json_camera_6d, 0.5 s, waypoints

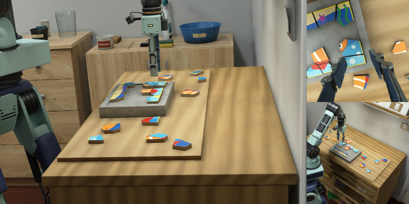R 7 -117 1724, 7 95 29, 15 -30 94, 55. Base. Camera 491, -7 -95 -29
{"arm": {"position": [0.007, -0.117, 1.724], "rotation": [-0.987, 0.018, 0.162, 0.149, -0.298, 0.943], "gripper": 0.055}, "base": [0.000, 0.000, 0.000]}

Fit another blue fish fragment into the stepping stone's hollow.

{"arm": {"position": [0.053, -0.132, 1.841], "rotation": [-0.989, 0.027, 0.148, 0.133, -0.298, 0.945], "gripper": 0.055}, "base": [0.000, 0.000, 0.000]}
